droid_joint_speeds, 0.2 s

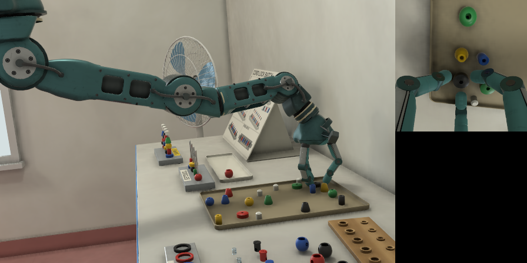R joints -5 66 28 -24 -62 -142, 729 18 806, -1 0 -100, -88 47 0, 33, tips 0 -25 152, 21 12 152, -22 12 152. Torso joints 521. Base. Camera 182 -1030 1163, 23 96 -18, 96 -25 -9

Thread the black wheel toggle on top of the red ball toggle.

[0.00, 0.03, -0.16, -0.03, 0.12, 0.06, 0.78, 0.000, 0.000, 0.000, 0.000, 0.000, 0.000, 0.000, 0.000, 0.000, 0.000, 0.000, 0.000, 0.00]
